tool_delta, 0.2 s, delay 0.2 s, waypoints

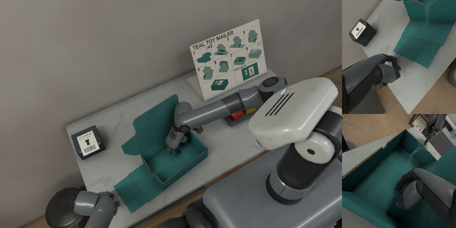R -26 1052 613, 24 95 20, -75 31 -59, 21, tips 16 27 123, 25 64 123, 6 65 124, -13 40 67. L -320 1045 323, 7 94 -33, 20 -34 -92, 0, tips 34 -82 88, 31 -125 113, 6 -40 65, -13 -37 59. Base. Camera 1074, -5 79 61, 100 7 0

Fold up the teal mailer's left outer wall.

R502503513501501501519t500500500i504537501m500502501r500499500 L500494509501500501500t500500500i501496497m500501501r500501501 B500500500
